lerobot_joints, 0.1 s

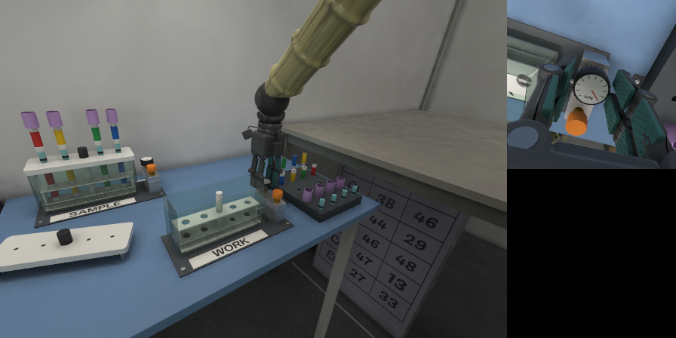R joints 151 -13 -5 102 18 -50 168, 736 -158 947, 0 0 -100, 5 -100 0, 45. Torso joints 486. Camera 272 218 1244, 74 -53 -40, -56 -83 6
{"j1.pos": 151.1, "j2.pos": -13.2, "j3.pos": -4.5, "j4.pos": 102.5, "j5.pos": 17.9, "j6.pos": -50.0, "j7.pos": 167.7, "grip.pos": 40, "t1.pos": 485.7}

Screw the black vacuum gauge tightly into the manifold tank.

{"j1.pos": 151.1, "j2.pos": -10.0, "j3.pos": -1.7, "j4.pos": 102.6, "j5.pos": 12.8, "j6.pos": -48.9, "j7.pos": 156.1, "grip.pos": 40, "t1.pos": 485.7}
